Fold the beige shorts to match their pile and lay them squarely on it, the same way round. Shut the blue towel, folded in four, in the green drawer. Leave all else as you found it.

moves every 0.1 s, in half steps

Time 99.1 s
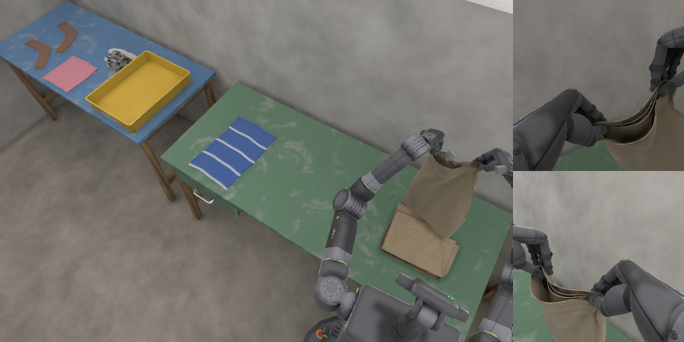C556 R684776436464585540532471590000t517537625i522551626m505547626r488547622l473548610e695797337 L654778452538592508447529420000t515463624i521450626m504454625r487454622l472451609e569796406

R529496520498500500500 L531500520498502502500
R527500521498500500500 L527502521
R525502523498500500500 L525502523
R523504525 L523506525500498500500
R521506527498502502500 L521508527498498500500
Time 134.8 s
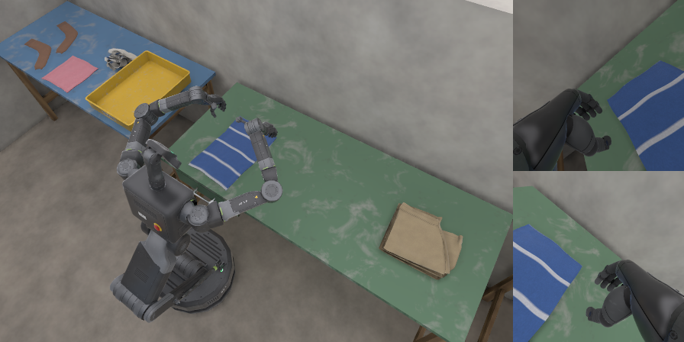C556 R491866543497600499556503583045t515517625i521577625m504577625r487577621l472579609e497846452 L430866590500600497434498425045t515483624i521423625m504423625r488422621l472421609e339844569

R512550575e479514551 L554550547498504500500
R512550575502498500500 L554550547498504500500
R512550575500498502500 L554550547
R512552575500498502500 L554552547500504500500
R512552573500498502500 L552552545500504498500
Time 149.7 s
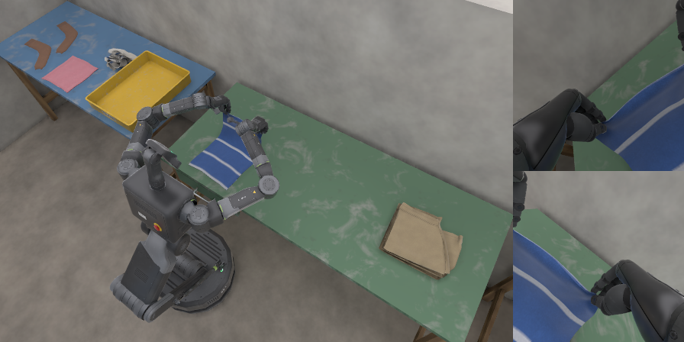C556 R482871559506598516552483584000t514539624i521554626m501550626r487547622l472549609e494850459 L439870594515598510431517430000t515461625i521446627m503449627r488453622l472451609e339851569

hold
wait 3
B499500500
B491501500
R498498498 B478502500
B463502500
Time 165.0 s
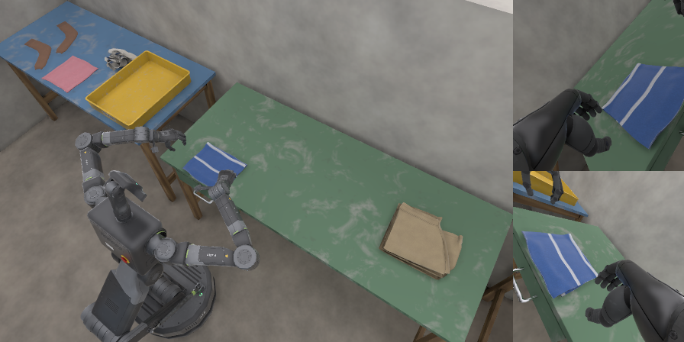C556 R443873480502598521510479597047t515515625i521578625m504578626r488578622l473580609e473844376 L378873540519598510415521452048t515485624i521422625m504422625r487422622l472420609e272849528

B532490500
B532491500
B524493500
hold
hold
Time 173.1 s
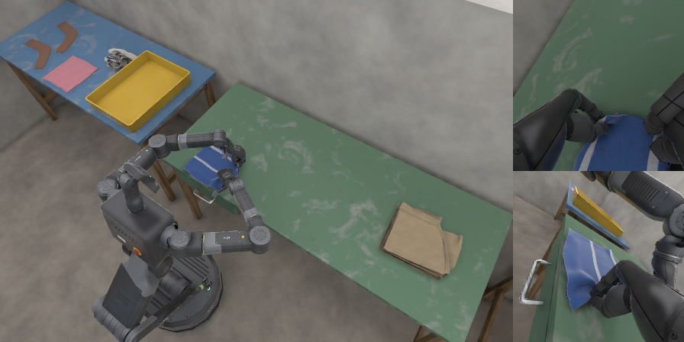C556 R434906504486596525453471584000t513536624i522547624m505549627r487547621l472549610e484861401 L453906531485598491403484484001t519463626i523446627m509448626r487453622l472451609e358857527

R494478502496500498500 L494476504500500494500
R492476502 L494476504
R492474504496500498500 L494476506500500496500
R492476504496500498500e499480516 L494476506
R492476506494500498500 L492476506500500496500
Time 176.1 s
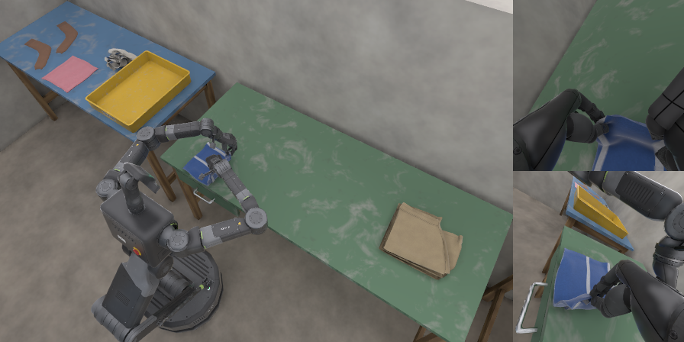C556 R422886510491599514452484586000t513537624i522547625m505550627r487547622l472549610e481848418 L443889539493600494402493484002t519463626i523445627m509448626r487453622l472451609e345850535

R465474518492500492500e482466547 L471482521496500492500
R463476518493500490500e480462547 L471482523494500492500
R463478518493500490500 L471484523492500492500
R463482520493500490500 L471486523493500490500
R461484522493500490500 L471488523493500490500
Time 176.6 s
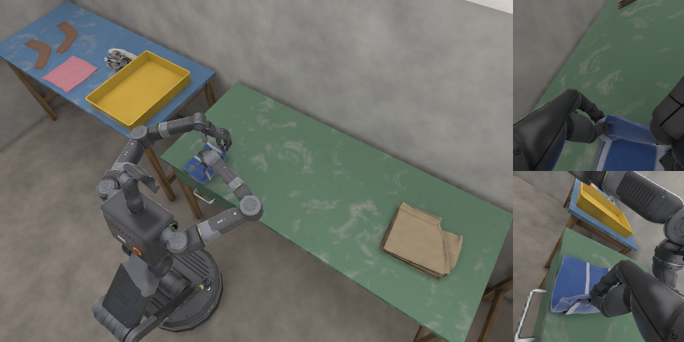C556 R415881514498600509451492587000t513537624i522547625m505550627r487547622l472549610e476840430 L437886543499599489401498485002t519463626i523445627m509448627r487453622l472451609e336852538

R459490522493500488500 L471490523493498488500
R461494522491500487500i496478488 L471494525491498487500
R461500522489500485500 L469498524491500487500
R459504524489500485500 L469502524491500485500
R459508524489500485500 L469504524491500485500
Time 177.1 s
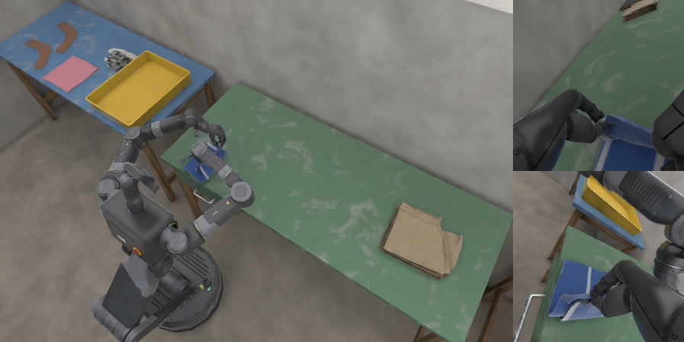C556 R406880521511599500451505587000t513538624i522547625m505550627r487547622l472549610e466835443 L429885549510598481402508484002t519463626i523446627m509447627r487453622l472451609e326856540

R461510522491500485500e451478550 L469506524489498485500
R463516520491500485500 L471510523489498483500
R465522520489500485500 L473516521489500483500
R467526518489500485500 L475520519489500483500
R469528518489500485500 L475524519489500483500
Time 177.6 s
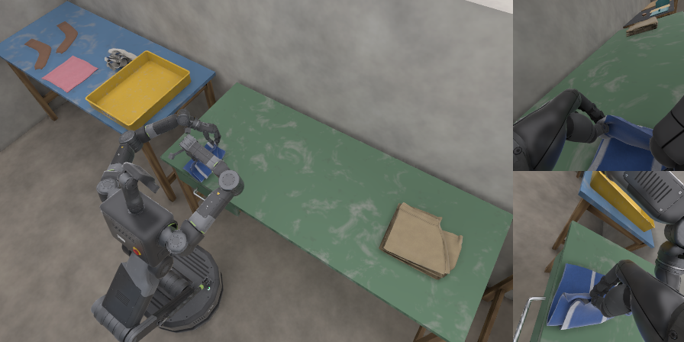C556 R398884527523597491452519586000t513538624i522547625m505550627r487547622l472549610e454831455 L422888554523593472403518483002t519463626i523445627m509447627r487453622l472451609e316864541

R469530516491500485500 L477526519489498483500t502455474
R471532515489500485500 L479526517489498483500e470532494
R473534513489500485500 L481528517489498483500
R477536511489500485500e454530536 L483528515489500483500
R479534511491500487500e458536532 L485526511489500483500
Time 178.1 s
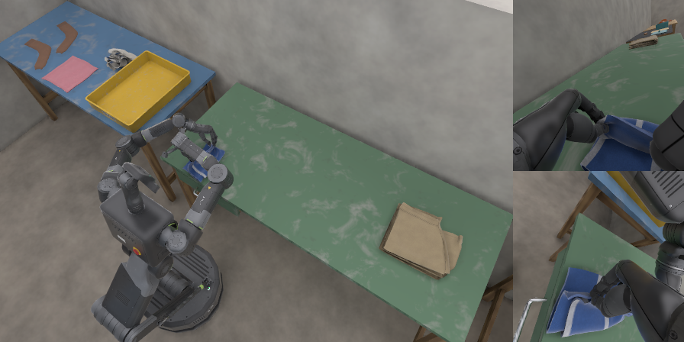C556 R392892531535592482456533583000t513538624i522547625m505550627r487547622l472549610e442834464 L417894558535587464406530481002t519463626i523445627m509447627r487453622l472451609e309872539

R482530509493500490500e462536528 L487522509491500485500
R484524505494500492500e469526520 L492518508493498490500
R488520501496500494500e479524515 L494516506494498492500
R494512500496500496500e485514509 L498508504
Re492508506
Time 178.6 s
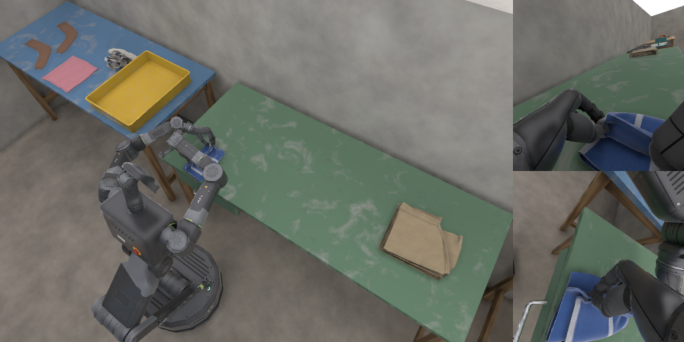C556 R390897533541589478458539582000t513538624i522547625m505550627r487547622l472549610e436840469 L415898559542581459409536479002t520463626i523445627m509447627r487453622l472451609e307878537

L502498500
hold
hold
R496502498498500498500 L500500502498500498500
R492504500498500496500 L498500504496500496500
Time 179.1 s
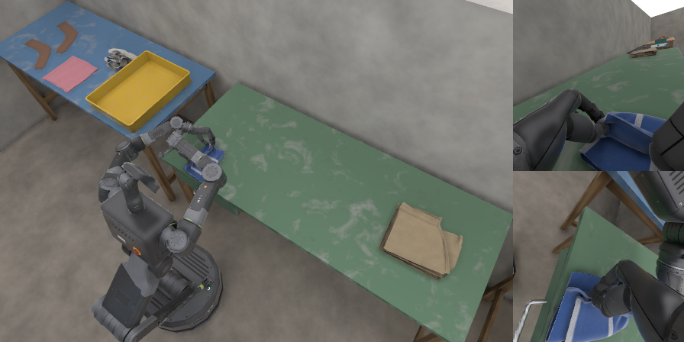C556 R389898533542588477459541581000t513539624i521547625m505550627r487547622l472549610e435840469 L415899559542580458409537479001t520463626i523445627m509447627r487453622l472451609e307878537

R488506503496500494500 L496502508494498492500
R486508507494500492500e465516516 L495502510495498490500
R484510509492500492500e459522518 L493504512493498490500
R484512507491500489500e455522518 L493504512493500490500
R484512507491500489500 L491504514493500488500
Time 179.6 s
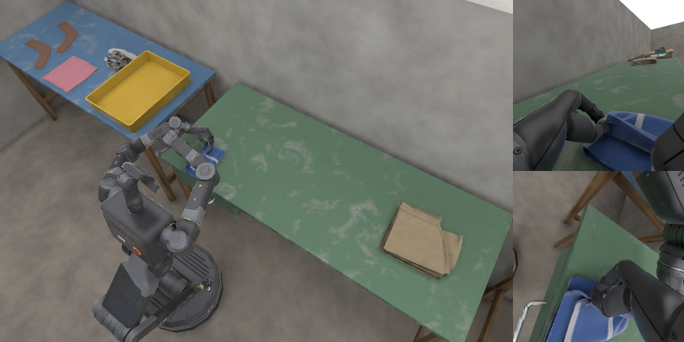C556 R387900535548583473462548579000t513539624i521547625m505550627r487547622l472549610e427843473 L413899562548575454412541476002t520463626i523445627m509447627r487453622l472451609e306882536

R482510507491500489500 L491504512493498488500
R484510507493500490500 L493502512493498490500
R484508503494500492500e459518510 L495500510493498490500
R488508501496500494500e472528507 L498500508
R490506499496500496500e478532505 L500500506496498494500
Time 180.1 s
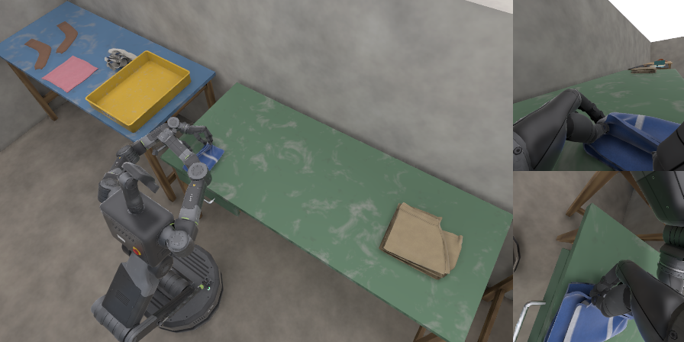C556 R384902538555577468467555576000t513539623i521547625m505550627r487547622l472549610e417847475 L411900564554568450416547474002t520463626i523446627m509447627r487453622l472451609e306885534

Re488522503 L502500504
hold
hold
hold
hold
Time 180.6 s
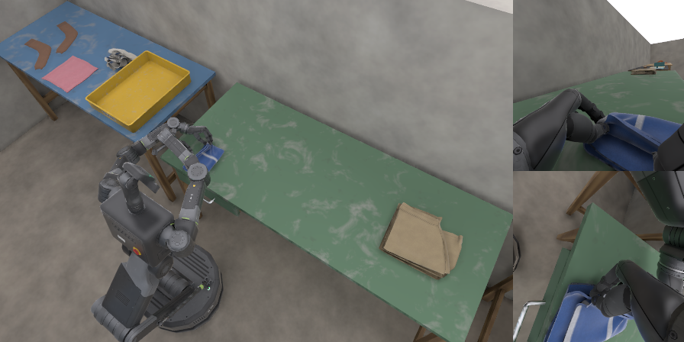C556 R384902538556577468467556576000t513539623i521547625m505550627r487547622l472549610e415849476 L411901564554567450416548474002t520463626i523446627m509447627r487453622l472451609e306886534

R494500494500500502500t507534482i497482491m500488493r500502500l500503500 L504496504502498502500t501460479i496524489m496513493r500498500l499498500
R494500496502500504500t504514494i499501499m499504498r500508500l498511501 L504494504t498482491i498507496m496500496r500492500l497489501
R494498496502500506500t502488500i500523502m499518499r498527502l499523501 L504494504504498504500t496509499i499486500m497484499r498476500l498478501
R496498496502500506500t502478501i500528500m500520499r499529501l500524500 L502494504t496521499i499480499m499482499r499474500l501475500
R498498496504500506500t504474502i499527499m501516498r501523499 L502494502504500504500t496523500i499480499m499484499r501477499l502482499
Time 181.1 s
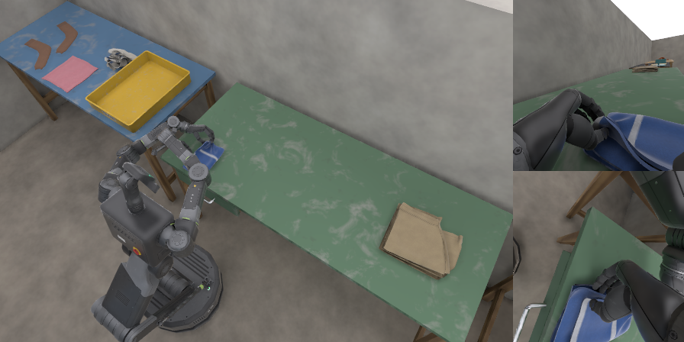C556 R383902538553579469465554577028t515526624i521569626m504568626r486574623l471572610e416849476 L411900565553569451415546474028t516475625i521431626m505432626r486429622l471428610e307885535

R500498498t501484501i499513499m501512499r502508498l502508499 L502496500504500504500t498516500i499486498m499485499r502487499
R500498498504500504500t500495500i500504500m500506500r501500499l501505499 L502496500504500504500t499504500i500495499m499493500r501496500l501496499
R500496500504500504500t499501500i500499501 L500496500502500504500t500499500i500499500m500497500
R500496500504500504500 L500494502502500504500i500502500m500501500r500502500
R500496498504500504500t500501500i500499500 L500494500504500504500
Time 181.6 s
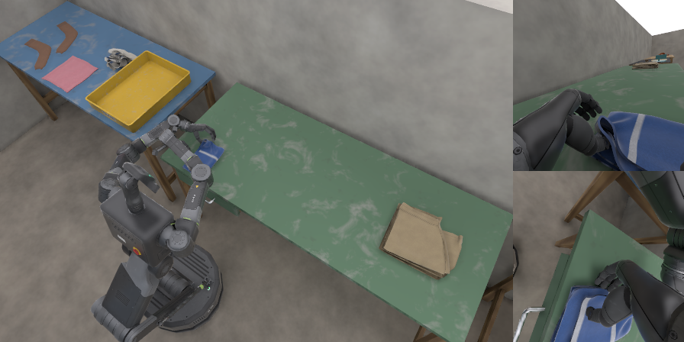C556 R382901538550581471463550578044t515517624i521577626m504576625r487577622l472579609e419850475 L411899566551572453414544475045t515483625i521423625m504423625r487423621l473421609e307883535

L500494500504500504500i500501500m500501500
R500496498504500504500 L498496502504500504500
R494494502506500508500 L491494514504500504500
R488492505507500510500 L481490525504500504500
R484490507509500515500 L472484533504500506500
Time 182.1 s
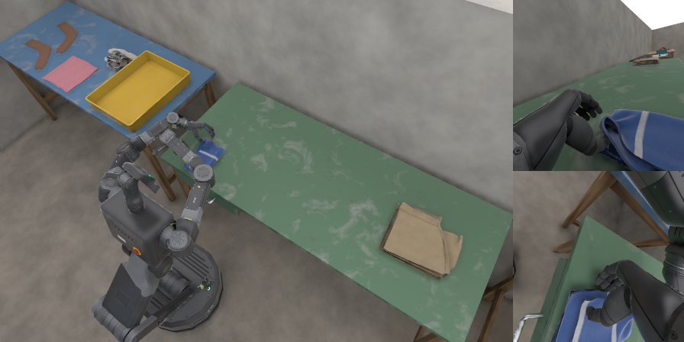C556 R381901539545585475460545580044t515517624i521576625m504576625r487577622l472579609e421850475 L409898570548575455412542476044t515483625i521424625m504424625r488423621l473421609e308881536

R482490509513500517500 L468480534506500508500
R482486509515500521500e524494493 L468474530507494510500e484466509
R482480507515500521500e529484489 L471468525509488511500
R486470503515500523500e535480488 L471460517511482513500
R490460497517500523500e541478486 L473460511511480515500
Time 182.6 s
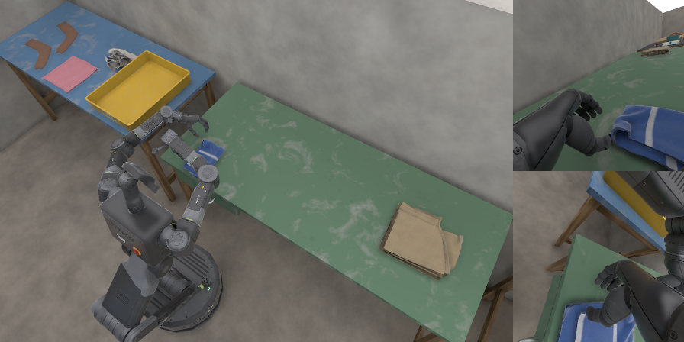C556 R376896542530594486454527584044t515517624i521576625m504576625r487577622l472579609e427848473 L401891577544582464411535471044t515483625i521424625m504424625r488423621l473421609e303873538

R496448492517502523500e549468481 L474456509511480515500
R501442486517500521500e551460477 L474458507511482515500
R509440480515500523500e558462471 L474458507511482515500
R517442475515500521500e562472465 L474458507511480513500
R530450470511500519500e564486463 L474460501511480513500
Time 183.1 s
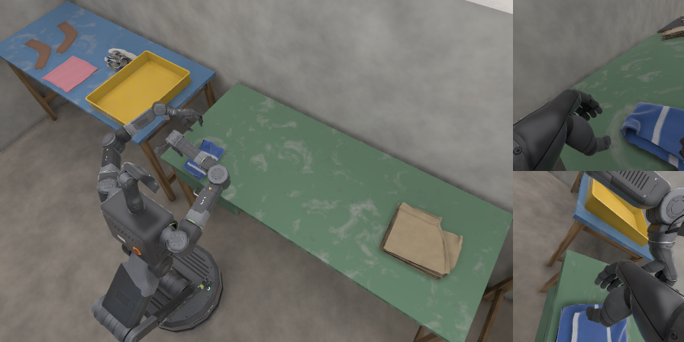C556 R377883538512599499451507587044t515517624i521576625m504576625r487577622l472579609e440840467 L394882580538590479413528459044t515483625i521424625m504424625r488423621l473421609e293864538

R538460464509500513500e562494461 L472462493511480513500
R550468459505500510500e564500457 L471468482511480513500
R554472455506500508500e567502451 L467470474513480511500
R561476451506500508500e567508447 L466476466513480511500
R561478451506500508500e565516443 L466478464514480509500
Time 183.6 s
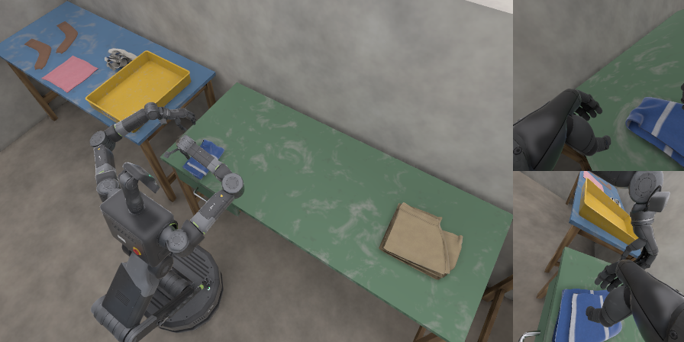C556 R389876529504600505451497587044t515517624i521576625m504576625r487577622l472579609e457840456 L386875576532595495419524447044t515483625i521424625m504424625r488423621l473421609e283858536

R561478451506500508500e559520443 L466478462514480509500
R559480453504500508500 L466478462514480509500
R559478453506500508500 L468480462513480511500
R556480455506500508500 L470480464513482511500
R552482459506500508500 L472482466511482511500
